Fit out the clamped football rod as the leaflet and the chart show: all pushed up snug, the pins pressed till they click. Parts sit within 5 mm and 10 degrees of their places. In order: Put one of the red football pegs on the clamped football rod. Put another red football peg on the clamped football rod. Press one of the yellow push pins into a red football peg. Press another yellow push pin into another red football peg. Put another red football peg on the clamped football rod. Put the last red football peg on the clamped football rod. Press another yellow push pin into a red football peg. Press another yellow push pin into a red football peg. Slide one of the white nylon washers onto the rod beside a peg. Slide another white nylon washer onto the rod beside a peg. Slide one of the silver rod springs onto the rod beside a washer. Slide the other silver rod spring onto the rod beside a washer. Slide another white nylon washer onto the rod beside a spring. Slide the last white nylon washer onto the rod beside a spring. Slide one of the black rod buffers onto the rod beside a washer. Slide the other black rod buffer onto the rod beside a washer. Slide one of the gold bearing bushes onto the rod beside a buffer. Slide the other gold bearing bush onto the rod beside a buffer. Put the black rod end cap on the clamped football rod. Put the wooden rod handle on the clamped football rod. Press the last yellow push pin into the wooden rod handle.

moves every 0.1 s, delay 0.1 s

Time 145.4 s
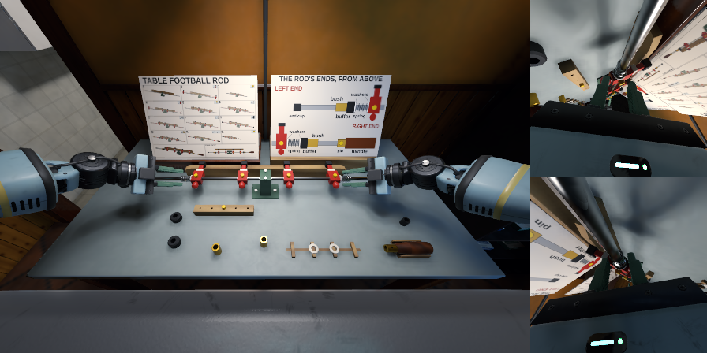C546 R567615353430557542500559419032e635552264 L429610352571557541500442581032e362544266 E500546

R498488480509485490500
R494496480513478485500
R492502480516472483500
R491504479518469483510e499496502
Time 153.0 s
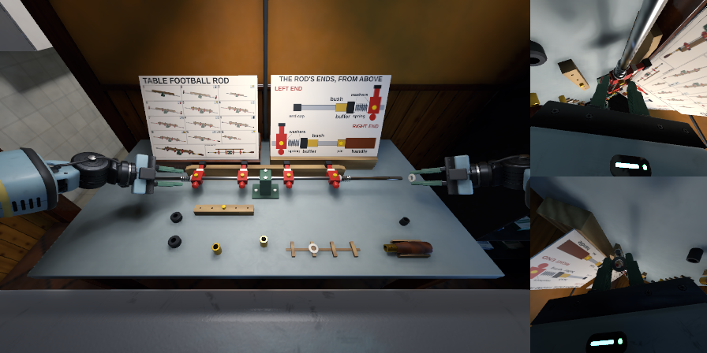C546 R621612352429557542499559419025e638554259 L429610352571557541500441581032e362544267 E500546

R500502502
R499506505
R497510508
R496512510 L500500500
R495510508
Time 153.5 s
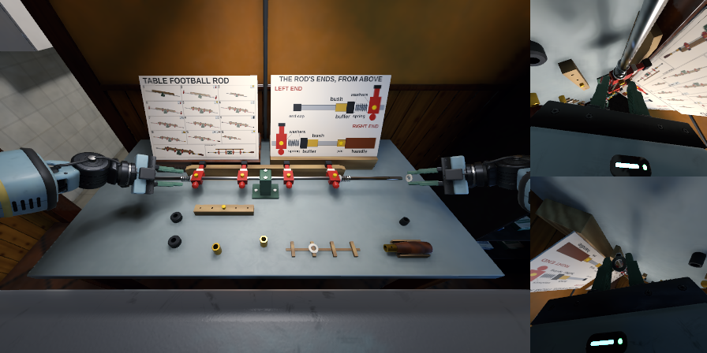C546 R621615354429557542499559419025e635556264 L429610352571557541500442581032e362544267 E500546

R495506505
R494503502
R494501500
R496500499
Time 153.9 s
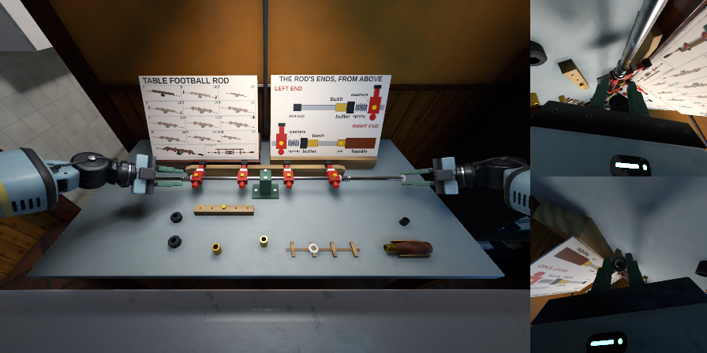C546 R618618356429557542499559419025e635557265 L429610352571557541500441581032e362544267 E500546

R497500500
hold
hold
R493500500
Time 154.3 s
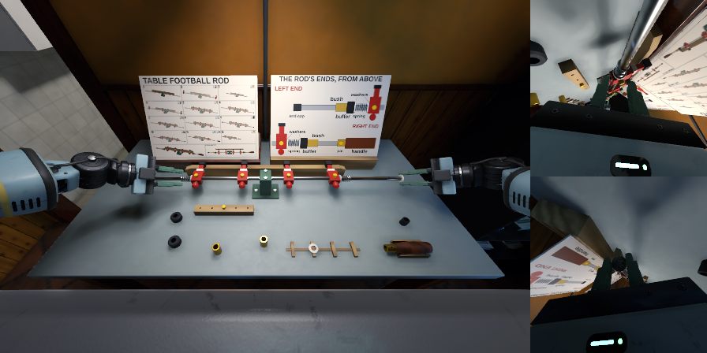C546 R617618356429557542499559419025e635556264 L429610352571557541500442581032e362544267 E500546

R485500500
R475500500
R465500500
R458501500
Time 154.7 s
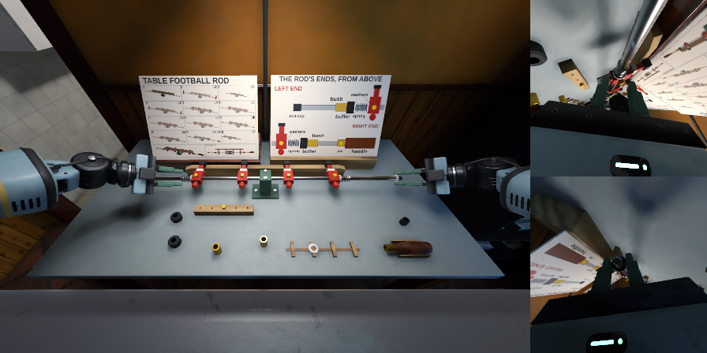C546 R609618356429557542499559419025e636555262 L429610352571557541500441581032e362544267 E500546

R456500500e501494500
R455501500e499494504
R455501500
R457500500
